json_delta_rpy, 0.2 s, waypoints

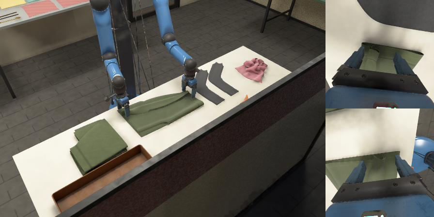R 448 -343 33, 6 0 -100, -100 0 -6, 84. L 567 95 35, 1 0 -100, 100 0 1, 84. Base. Camera 1583 -914 1246, -57 44 -69, 62 79 0

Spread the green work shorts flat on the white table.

{"right": {"position": {"x": -2.6, "y": 0.2, "z": 0.7}, "rotation": {"roll": 0.3, "pitch": 3.6, "yaw": 0.0}, "grip": 0.97}, "left": {"position": {"x": -5.0, "y": -0.1, "z": 4.6}, "rotation": {"roll": 0.0, "pitch": 5.7, "yaw": 0.0}, "grip": 0.97}, "base": {"forward": 0.2, "left": -0.1, "turn_left": 0.0}}
